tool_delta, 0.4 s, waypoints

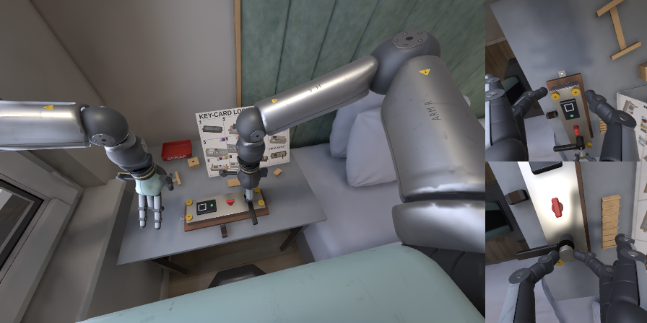R 22 536 300, 1 100 0, -5 0 100, 19, tips 0 -19 144, 23 82 144, 0 18 146, -23 86 142. L -262 502 259, 0 100 0, 13 0 99, 59, tips 0 39 145, 23 -100 131, 0 -38 147, -23 -99 132. Base. Camera 656, 0 77 64, 100 0 0

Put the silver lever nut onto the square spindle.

R500500510500500500485t500510497i500500500m500485495r500503497 L500500500500500500501t500500500i500497497r500497497 B500500500
